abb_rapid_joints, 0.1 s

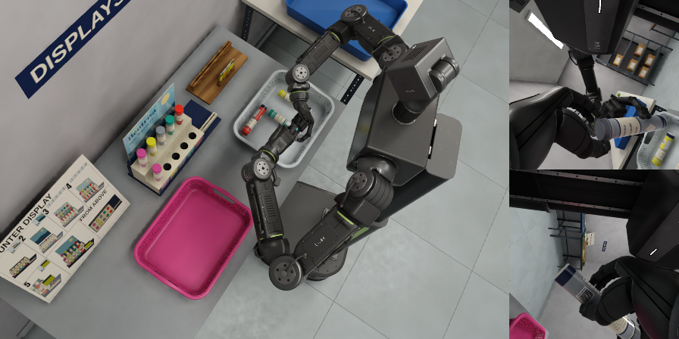R joints 41 55 -75 124 127 -47 -140, 278 -13 294, 17 83 -53, -90 35 27, 23, tips 14 23 104, 20 58 105, 6 58 105, -8 36 47, -18 35 43. L joints 32 55 -49 127 127 -51 -90, 317 36 371, 4 -70 -71, 48 64 -60, 34, tips 12 -15 104, 20 -62 105, 5 -63 106, -8 -34 55, -18 -33 50. Torso joints 908. Base. Camera 390 704 1641, -1 -38 -93, -94 -31 14
T_ROB_R: MoveAbsJ [40.7,54.6,-74.6,123.9,127.5,-47.5,-140.5], vmax, fine, tool0;
T_ROB_R: g_MoveTo 22.8;
T_ROB_R: Set_thumb [13.7,22.6,104.0];
T_ROB_R: Set_index [19.9,58.2,104.9];
T_ROB_R: Set_middle [5.8,58.0,104.6];
T_ROB_R: Set_ring [-8.1,36.2,46.5];
T_ROB_R: Set_little [-18.3,34.7,42.9];
T_ROB_L: MoveAbsJ [32.3,55.2,-49.2,127.1,126.9,-51.0,-90.0], vmax, fine, tool0;
T_ROB_L: g_MoveTo 34.1;
T_ROB_L: Set_thumb [12.3,-15.5,104.5];
T_ROB_L: Set_index [20.0,-61.9,105.2];
T_ROB_L: Set_middle [4.9,-62.5,105.6];
T_ROB_L: Set_ring [-8.1,-34.0,55.4];
T_ROB_L: Set_little [-17.8,-32.8,49.8];
Set_torso [908.3];
Set_base [0.0,0.0,0.0];

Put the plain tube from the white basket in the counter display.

T_ROB_R: MoveAbsJ [40.7,54.7,-74.5,124.0,127.5,-47.5,-140.5], vmax, fine, tool0;
T_ROB_R: g_MoveTo 8.1;
T_ROB_R: Set_thumb [15.2,46.4,94.8];
T_ROB_R: Set_index [18.7,45.7,101.6];
T_ROB_R: Set_middle [5.0,46.1,99.7];
T_ROB_R: Set_ring [-8.2,35.4,47.0];
T_ROB_R: Set_little [-17.8,33.9,43.5];
T_ROB_L: MoveAbsJ [31.5,54.9,-50.0,127.0,126.6,-50.7,-91.3], vmax, fine, tool0;
T_ROB_L: g_MoveTo 15.6;
T_ROB_L: Set_thumb [12.4,-25.5,104.5];
T_ROB_L: Set_index [20.0,-51.9,105.2];
T_ROB_L: Set_middle [4.9,-51.5,105.6];
T_ROB_L: Set_ring [-8.2,-33.9,55.0];
T_ROB_L: Set_little [-17.6,-32.9,49.9];
Set_base [-0.1,-0.1,0.0];
